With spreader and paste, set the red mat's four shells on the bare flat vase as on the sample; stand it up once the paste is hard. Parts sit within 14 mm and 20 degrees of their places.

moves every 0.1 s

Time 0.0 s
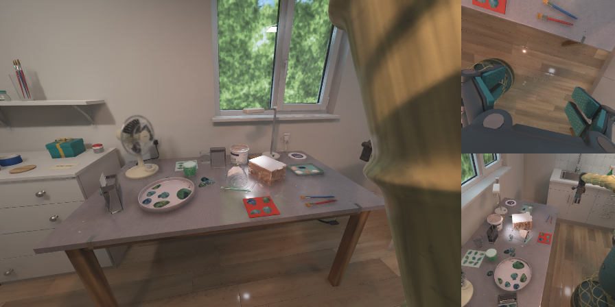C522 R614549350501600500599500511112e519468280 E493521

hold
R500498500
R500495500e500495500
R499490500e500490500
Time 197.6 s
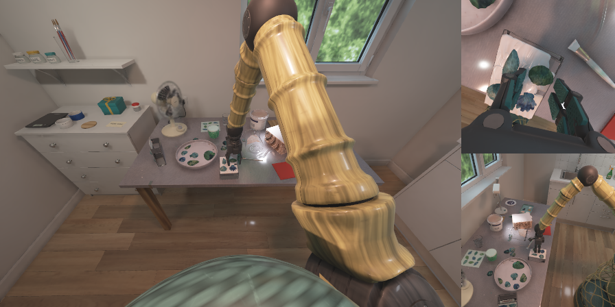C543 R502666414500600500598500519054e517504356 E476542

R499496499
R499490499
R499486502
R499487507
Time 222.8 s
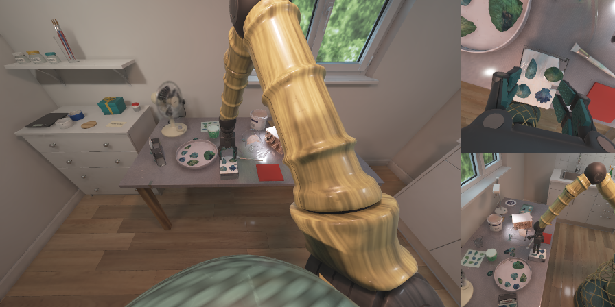C543 R493654414500600500600500506070e510497349 E476542

hold
hold
hold
hold
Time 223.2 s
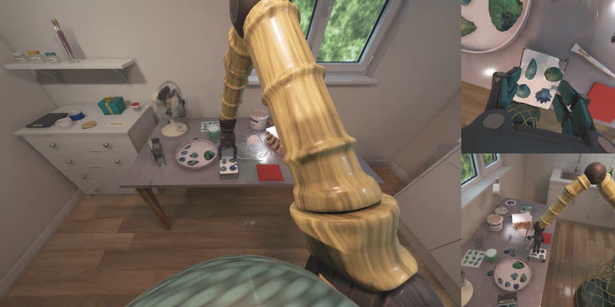C543 R493654414500600500600500506070e510497349 E476542

hold
hold
hold
hold
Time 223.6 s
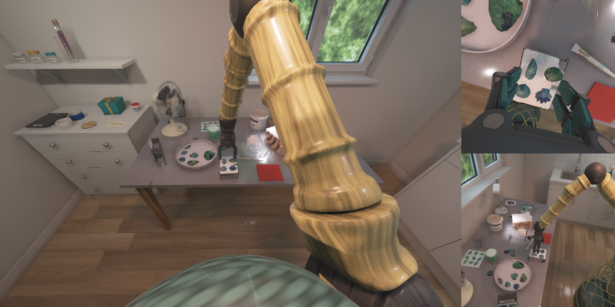C543 R493654414500600500600500506070e510497349 E476542

hold
hold
hold
hold
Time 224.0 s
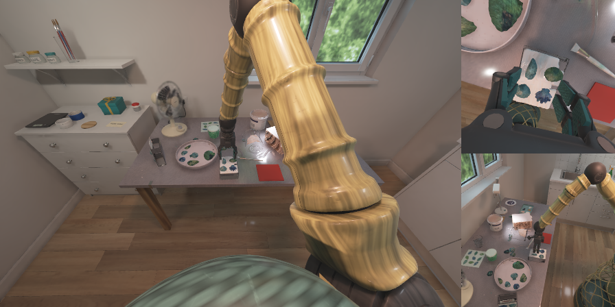C543 R493654414500600500600500506070e510497349 E476542

hold
hold
hold
hold
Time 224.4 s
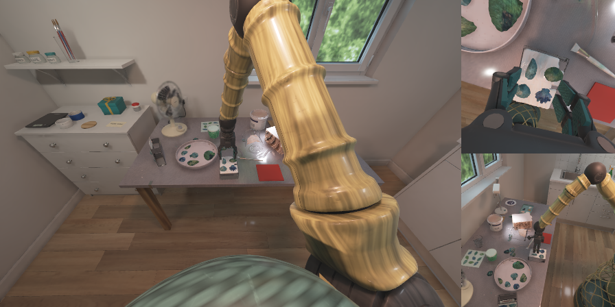C543 R493654414500600500600500506070e510497349 E476542

hold
hold
hold
hold
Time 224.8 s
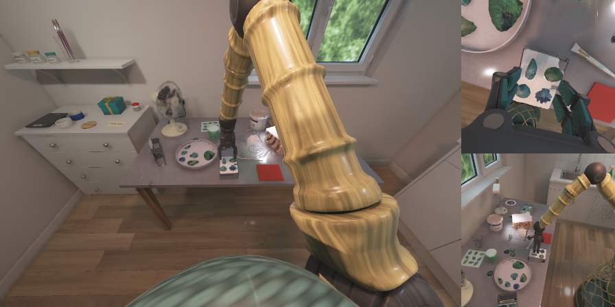C543 R493654414500600500600500506070e510497349 E476542

hold
hold
hold
hold
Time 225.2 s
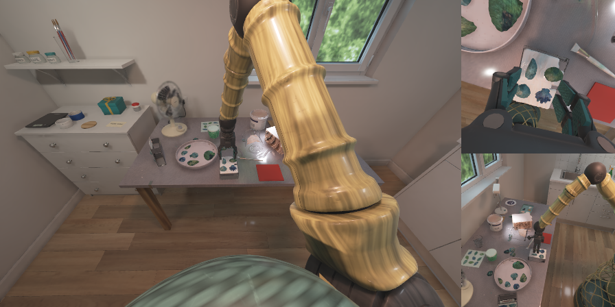C543 R493654414500600500600500506070e510497349 E476542

hold
hold
hold
hold
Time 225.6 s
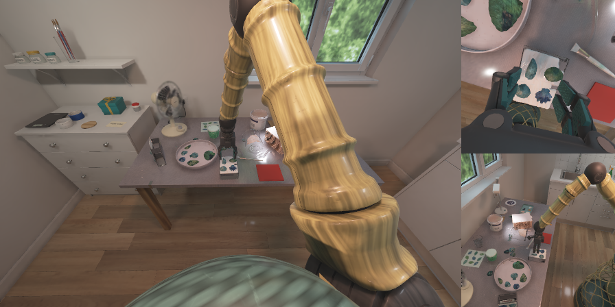C543 R493654414500600500600500506070e510497349 E476542

hold
hold
hold
hold
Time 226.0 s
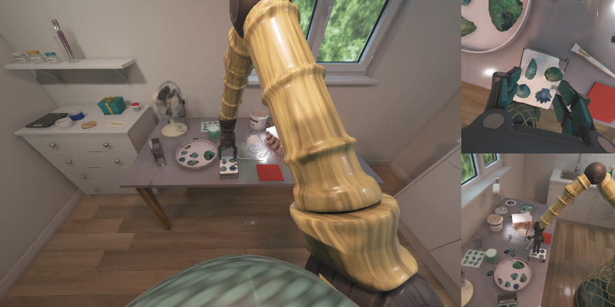C543 R493654414500600500600500506070e510497349 E476542

hold
hold
hold
hold
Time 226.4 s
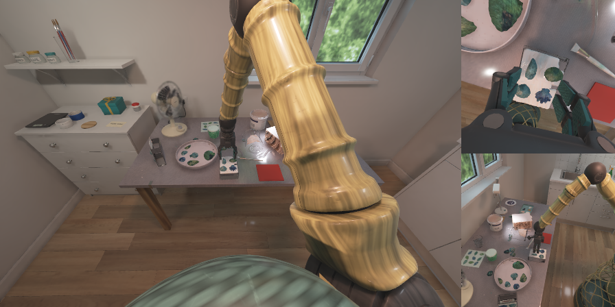C543 R493654414500600500600500506070e510497349 E476542

hold
hold
hold
hold
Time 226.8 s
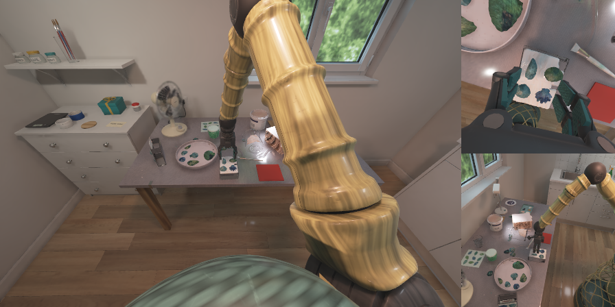C543 R493654414500600500600500506070e510497349 E476542

hold
hold
hold
hold
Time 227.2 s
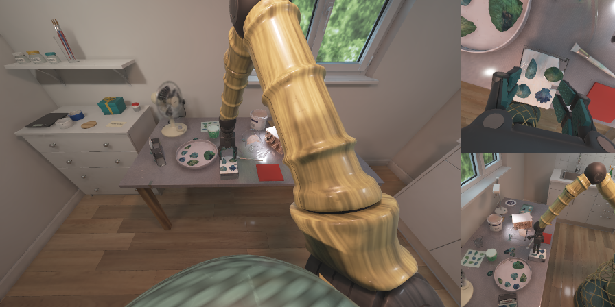C543 R493654414500600500600500506070e510497349 E476542

hold
hold
hold
hold
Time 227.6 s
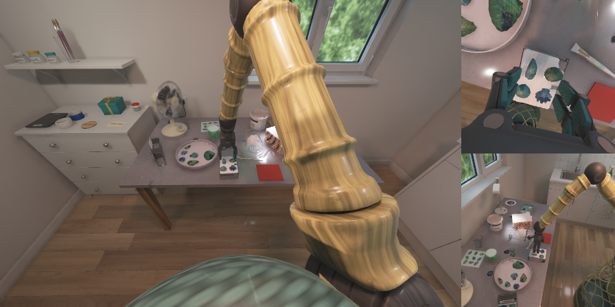C543 R493654414500600500600500506070e510497349 E476542

hold
hold
hold
hold
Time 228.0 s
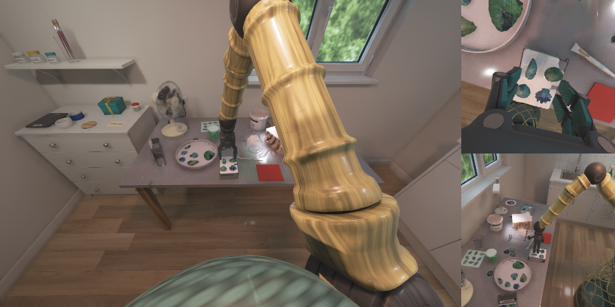C543 R493654414500600500600500506070e510497349 E476542

hold
hold
hold
hold
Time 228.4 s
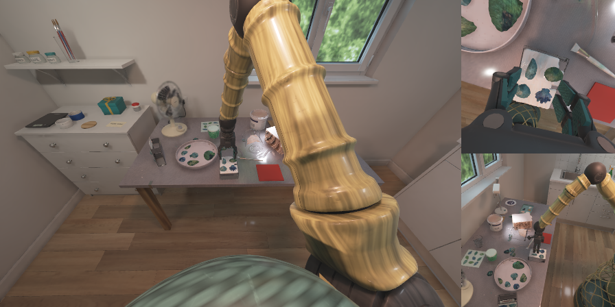C543 R493654414500600500600500506070e510497349 E476542

hold
hold
hold
hold
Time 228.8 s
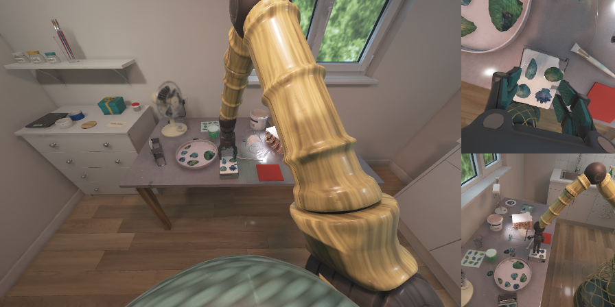C543 R493654414500600500600500506070e510497349 E476542

hold
hold
hold
hold
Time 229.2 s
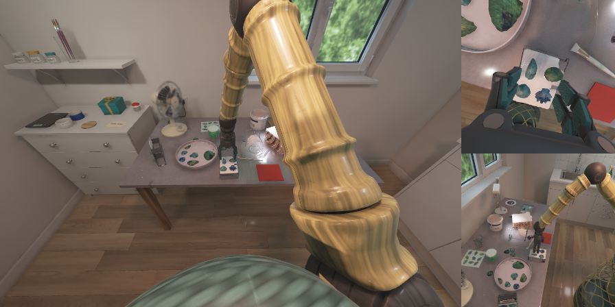C543 R493654414500600500600500506070e510497349 E476542

hold
hold
hold
hold
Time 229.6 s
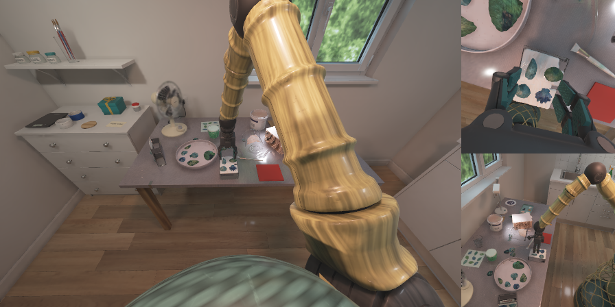C543 R493654414500600500600500506070e510497349 E476542

hold
hold
hold
hold
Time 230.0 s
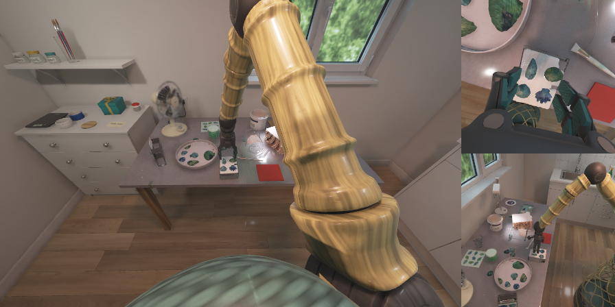C543 R493654414500600500600500506070e510497349 E476542

hold
hold
hold
hold
